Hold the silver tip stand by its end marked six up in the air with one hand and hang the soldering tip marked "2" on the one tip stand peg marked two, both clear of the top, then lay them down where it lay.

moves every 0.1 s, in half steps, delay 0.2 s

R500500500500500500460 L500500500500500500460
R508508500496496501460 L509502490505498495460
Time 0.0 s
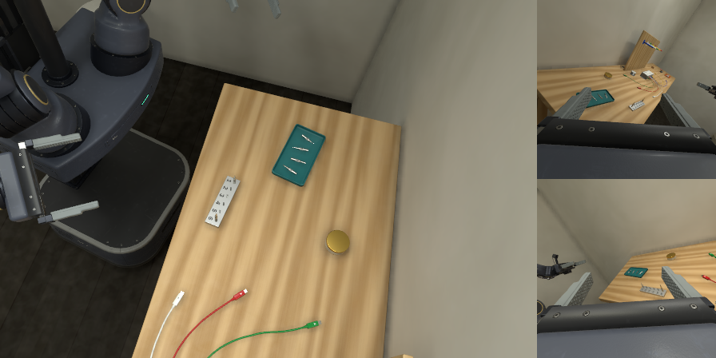C562 R440677340592507538533536413110e370615368 L512685455533512406414464465110e444617504

R523520500489488503460 L526508474516494488460
R540534498481478508500 L546516452526488478500
R552546497475472510460 L564522436534484472460
R561554497470468513466 L576526425543482472460
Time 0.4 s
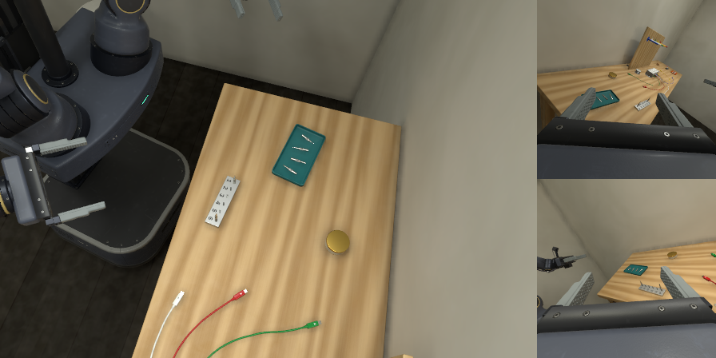C562 R445681340589512545539531413092e373616362 L517687450538518409413475459082e444617504

R563556496470466513500 L580530424546478475460
R561556496470466513500 L578542423549478486466
R559556495470468511500 L573552428549478503500
R550546497475474510500 L553548442540482513500
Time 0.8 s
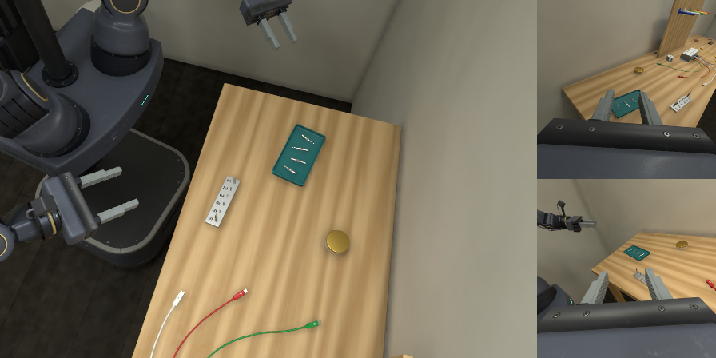C562 R458692339574531560558517420058e384619350 L534694434553538424417505444024e451619504

R532530498484484506500 L525532467525486515500
R515516500489490503500 L514516485513490512500
R513512499491492504500 L511512489508492508500
R517514498491492504500 L512516487510494511500e509488449
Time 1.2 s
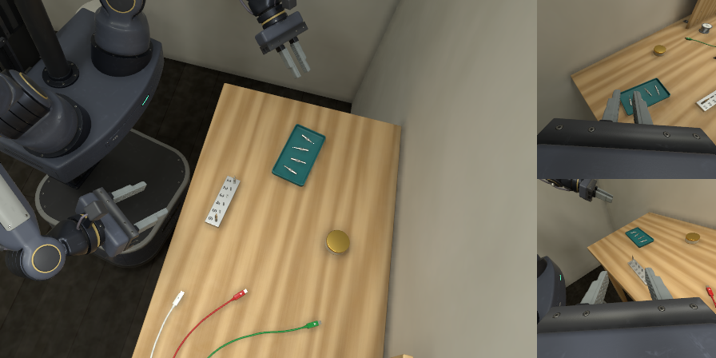C562 R466700338562543565569510428058e392622344 L542702425556557440423510437019e461621501

R517516498491490504500 L511516489511494513500e503484433
R515514500491490502500 L511518489511492513500e498484423
R517518498491490504500 L512520485510490515500e498488413
R526524496486486505500 L515526483513490520500e499492396
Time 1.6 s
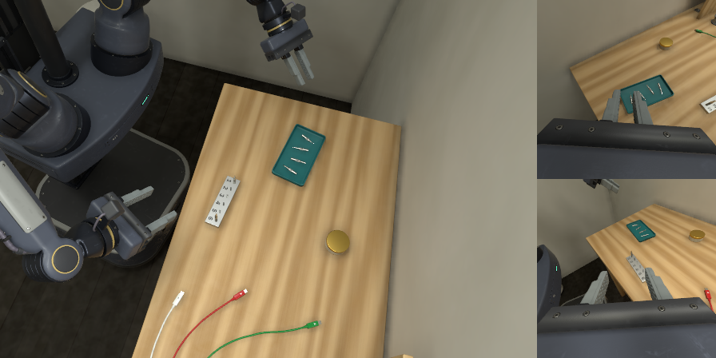C562 R470703338557549566573507432058e396623342 L545706422554565447425508434019e463619489

R532530496484482506500 L517528482517488523500e502498383
R536534495481480508500 L518534480518486525500e505510379
R543540495477476508500 L521548475521484530500e517530366
R553550493472470511500 L527566468524482535500e533554358
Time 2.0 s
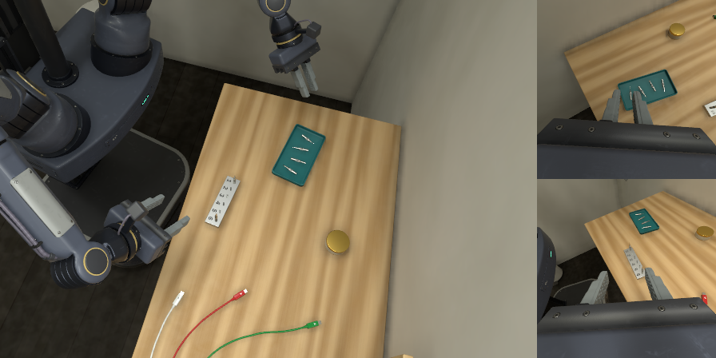C562 R476710336546558567581503441058e404626339 L548712417546579458430504429019e463619466

R560558493470468511500 L527576470520484528500e544560390
R556562498473470509500 L520578478510490515500e545554433
R543564511480480507500 L514576487504496507500
R529566524489490503500 L513570491
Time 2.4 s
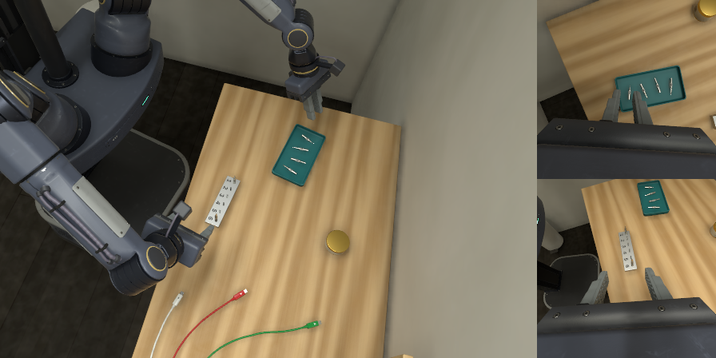C562 R488722335526574562592500461058e420634337 L554727411533591474437501422019e471630443

R514554524496496501500 L508556494
R507538520 L505538495
R501518513 L502520499
hold
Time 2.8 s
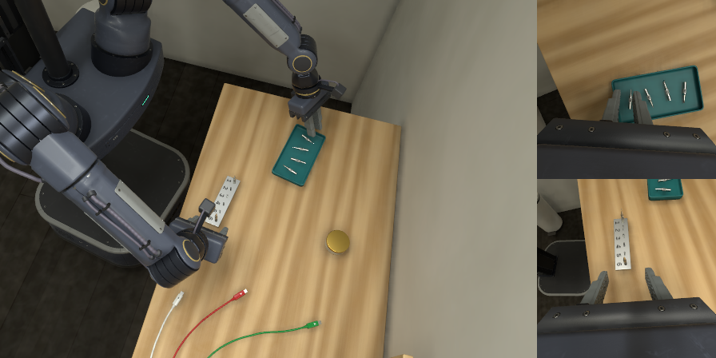C562 R493733339522577559594500466058e427638337 L556739410531592475437500422019e477636440

hold
hold
hold
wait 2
R499496502 L497496503
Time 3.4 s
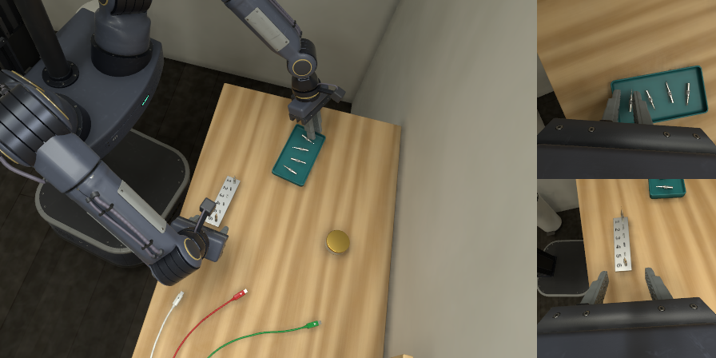C562 R493734340522577559594500465058e428639337 L556741409532591475437500422019e479637440

hold
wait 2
R499508512 L498504499
R500518523 L497508497
R501528533 L493512494
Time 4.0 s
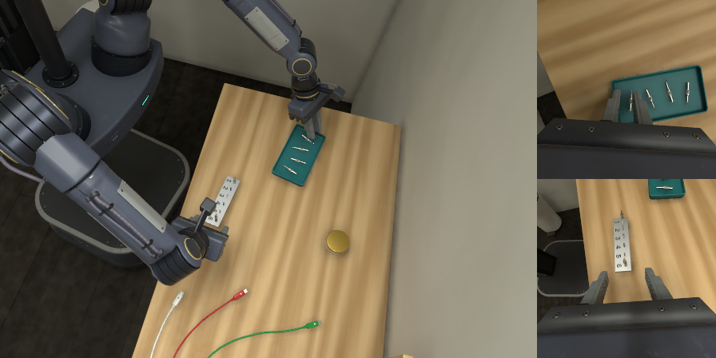C562 R493734340522577559594500465058e428638337 L556741409532591475437500422019e478637440

R500532537 L493516494499498498500
R501536533 L493516496
R504532524498502499500 L494514498
R504526516 L496510499
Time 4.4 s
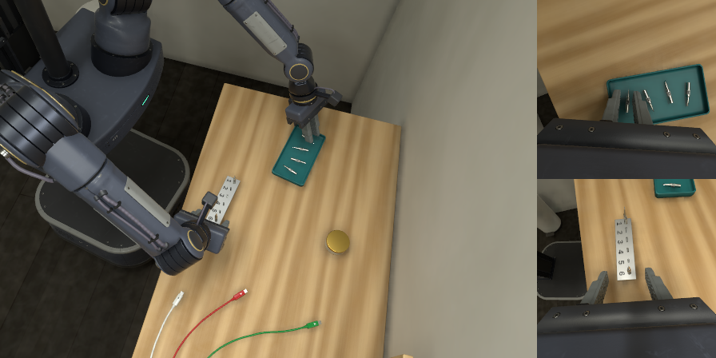C562 R493741347522577559594500465058e431640337 L555744408533591475438501422019e479638439

R501520511 L498508499
R500512506 L498504501
R499506502500500500500 L498502501
hold
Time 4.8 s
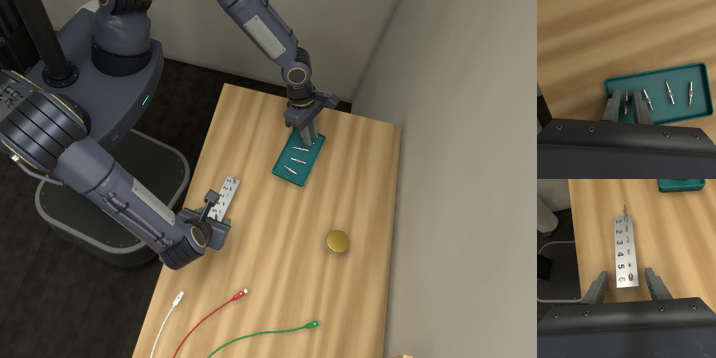C562 R494746349523578559593500465058e432642337 L555746408533591475438500422019e480639439

L499500502
R499500502500500500460 L499500502500500500481
R499500502500500500460
R498500501500500500460
R498498501
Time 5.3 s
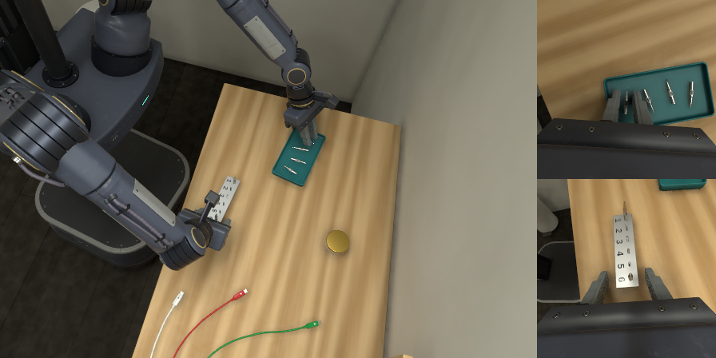C562 R494747350522578559594500465058e433643337 L554746408533591475438500422019e480639439

hold
R499498502500500500460
R499498502500500500490
R499498502500500500490
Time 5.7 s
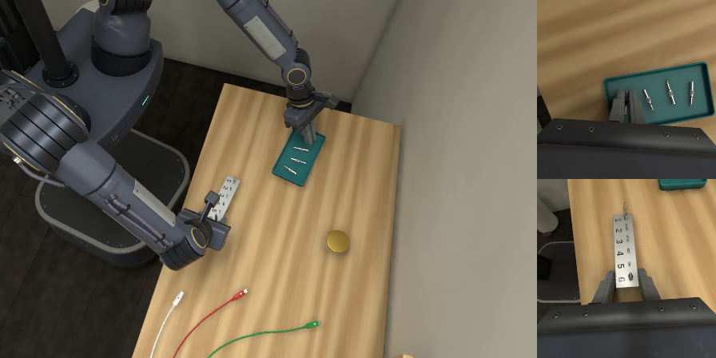C562 R494747349522578559593500465036e433643337 L554746408533591475438500422006e480639439

R499498502500500500490
hold
hold
hold
hold
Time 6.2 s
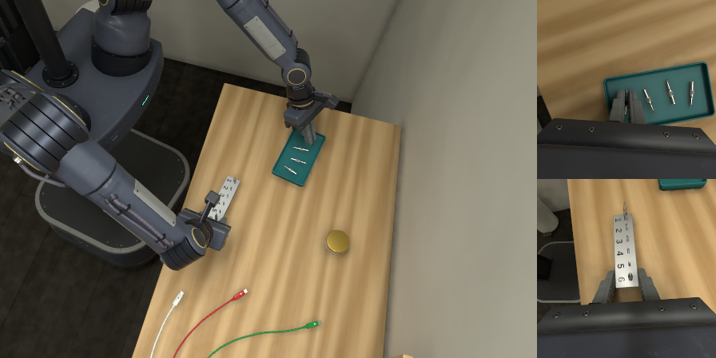C562 R494747350522578559594500465036e433643337 L554746408533591475438500422006e480639439

hold
R498492499 L499484502499500498500
R498486499 L498466499497500495500
R498470499 L487440493492500490500
R500456500 L476422481486500482500
R501440496 L459410468479498472500
R503432495 L441406457472498464500
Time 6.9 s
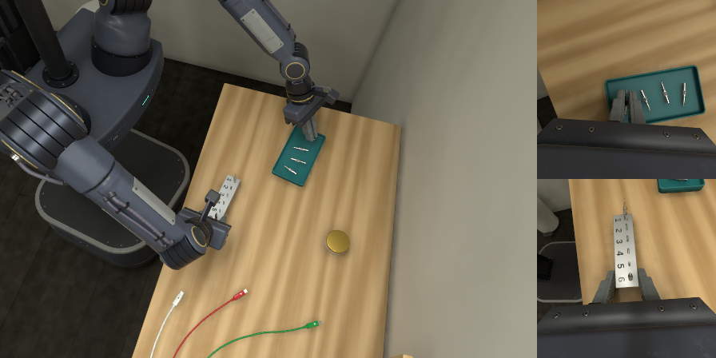C562 R494743349522578559593500464036e431640338 L553738407538588471438501422006e474632443

R506428493 L432404453471498461500
R506428491 L432402453471498459500
R507430487 L434406453471498459500e481478565
R508432486 L432406451470498459500
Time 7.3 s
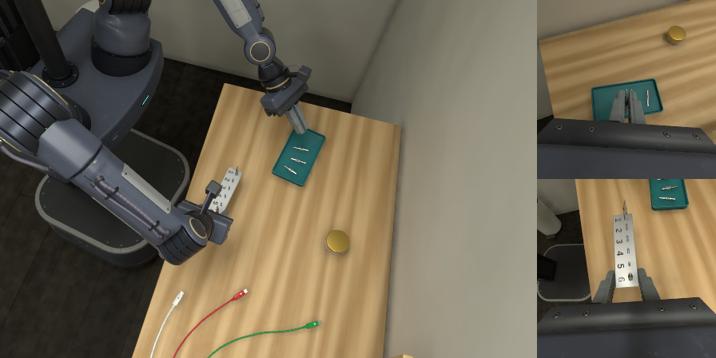C562 R495729348522578559593500465036e426634341 L541718397559569457439502421006e465620461

R509434482 L433418447470498459500
R511434480 L436430446470498459500
R514436479 L438446444469498461500
R514438479 L441454443470498459500
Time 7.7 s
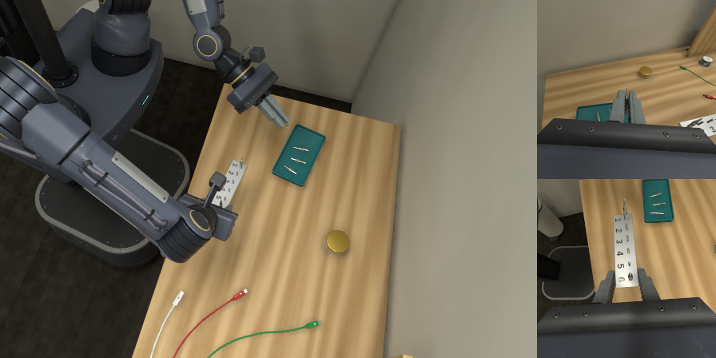C562 R497715344522578559593500465036e424631343 L527700387576538447442503419006e461618464

R511448482 L441462441470498459500e495528395
R506464487 L443470441470498459500
R502480494 L441474441470498459500
L445478442470498459500
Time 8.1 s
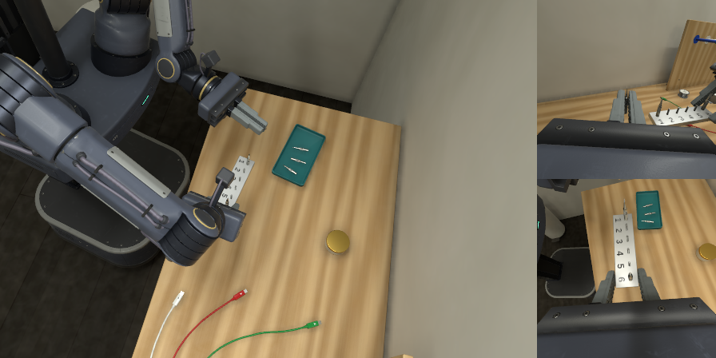C562 R500703339522578559594500465036e424631343 L514690375582502443443502418006e460623445

L463484443473498462500
L485494446476498467500
L511504459483498477500
L524512473491500487500e507544458
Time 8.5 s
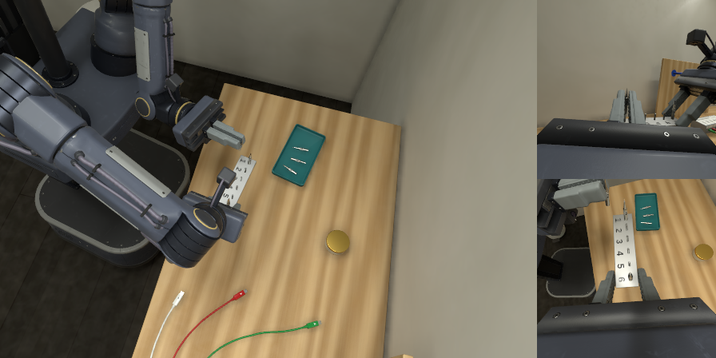C562 R500702339522578559593500464036e424631343 L505686362579468448445501416006e459636424

L518514488
L504512499499500498500
hold
L499502502500500500500
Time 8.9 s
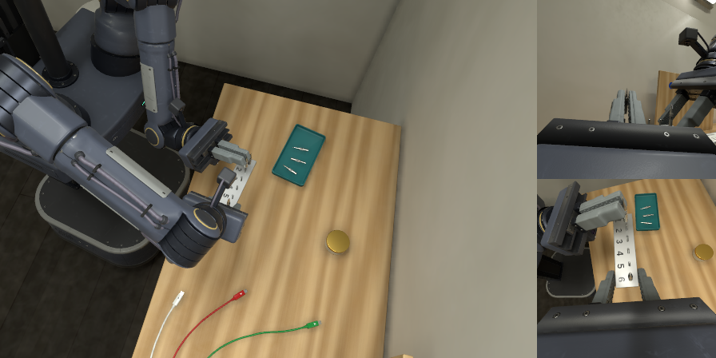C562 R500702339522578559593500465036e423631343 L509689357576458450445500416006e460642418

hold
hold
L499498504
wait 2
R501498504
hold
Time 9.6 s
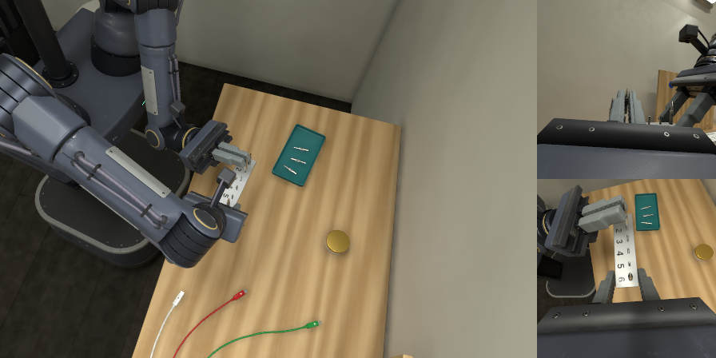C562 R500702339522578559593500465036e423631343 L509689357576458450446500416006e460642418

R499496504
hold
hold
L499500504
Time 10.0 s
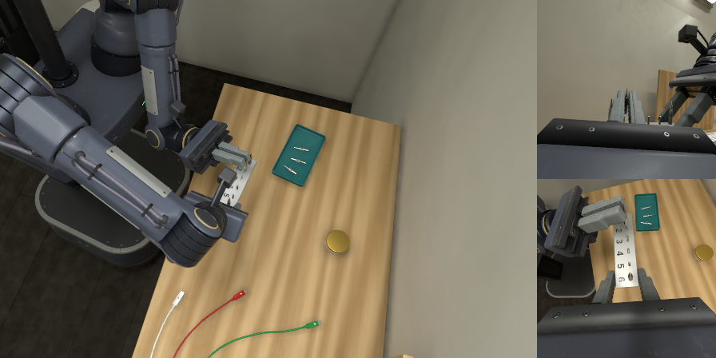C562 R500702339522578559593500465036e424631343 L509689357576458450446500416006e460642418

L501500504
L501500504
hold
hold
L499500504
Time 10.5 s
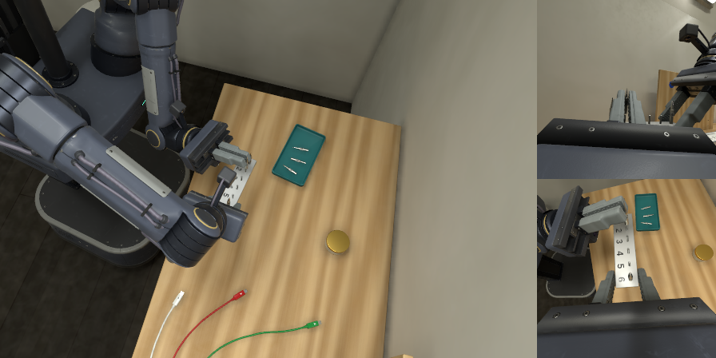C562 R500702339522578559593500465036e424631343 L509690357576458450446500416006e460642418

L497500503
L497502503
hold
L499504502
L499504502
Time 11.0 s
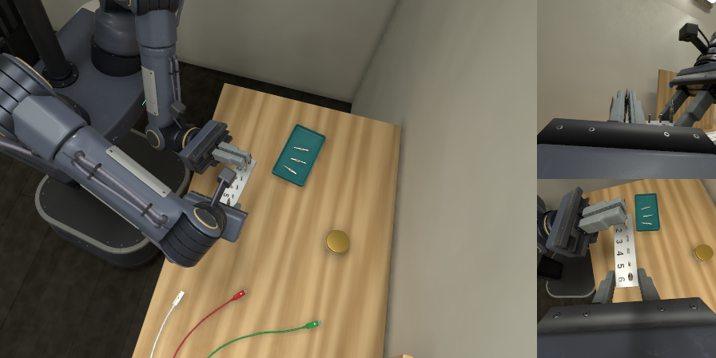C562 R500702339522578559593500465036e424631343 L508690357576458450446500416006e460643418

hold
L499500504
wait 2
L499504502
L499508502
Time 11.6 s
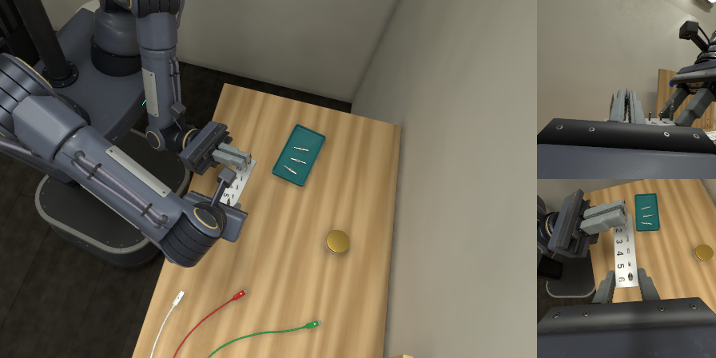C562 R500702339522578559593500465036e424631343 L509691357576458450446500416006e461644417

L499510502
L499510504500500500510
L499506504500500500507
hold
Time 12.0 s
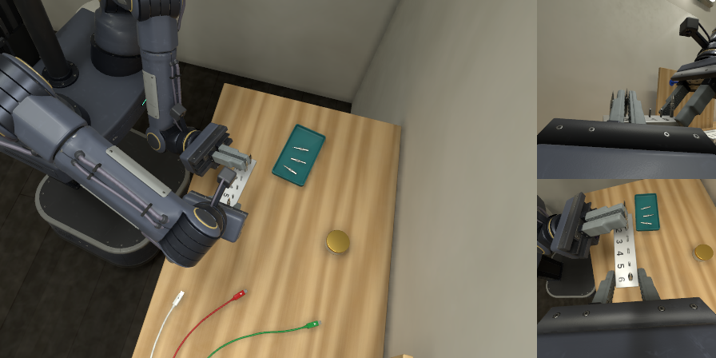C562 R500702339522578559593500464036e423631343 L509693357576458450446500416006e461645416

hold
hold
hold
L484496512
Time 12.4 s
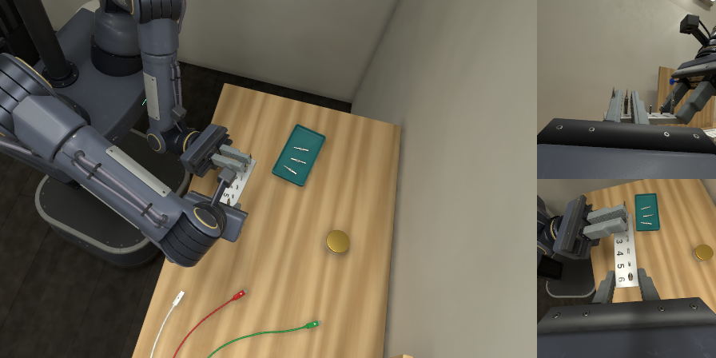C562 R500702339522578559593500465036e423631343 L509694357576458450446500416013e461646416

L467494522
L453488531
R499500504 L449482536e475478508
R496516509 L445478537e472474511
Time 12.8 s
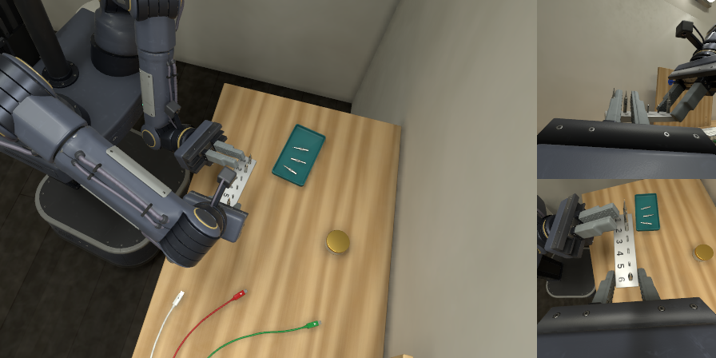C562 R500702339522578559594500465036e424631343 L503693361576459450445500416013e459643417

R492534514 L445476537e474476512
R489554520 L464484526
R488568524 L489492511
R485576525
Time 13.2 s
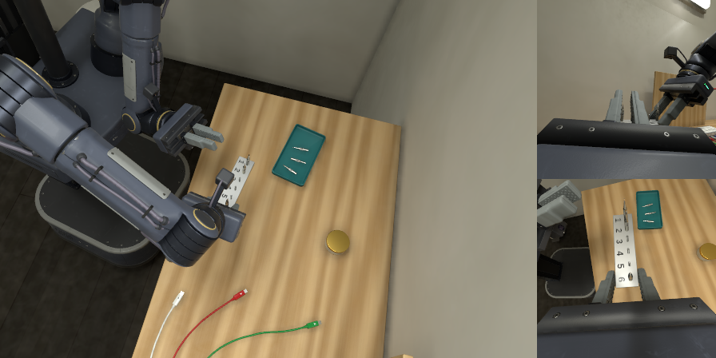C562 R499709341522578559594500465036e424631343 L493689367576459450445501416013e454638419

R485576527
R485576527
R485574525
R486570521
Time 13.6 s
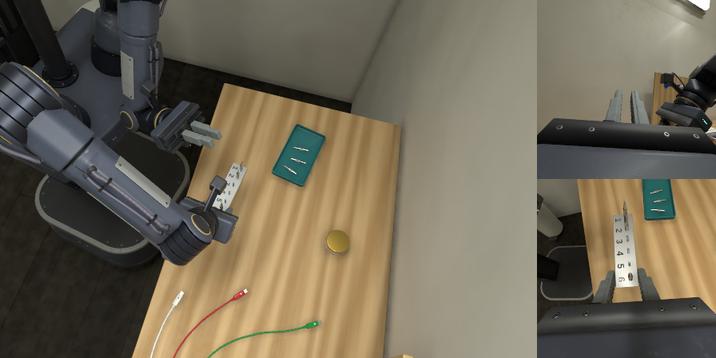C562 R496726346522578559593500465036e426634341 L493689368576459450446500416013e454638419

R489564518
R493558511
R497550505
R499534502
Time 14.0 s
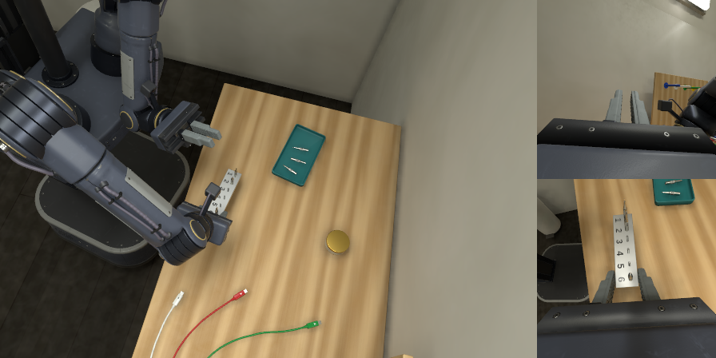C562 R494739350522578559594500465036e429638339 L493689368576458450446500416013e454638419

R499520502
R500510500
R499506502
hold
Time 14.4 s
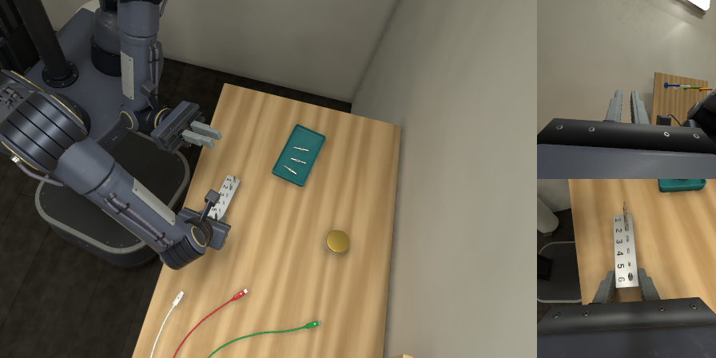C562 R494746350522578559593500465036e433642337 L493689368576458450446500416013e454638419

hold
R499498502500500500523
hold
hold
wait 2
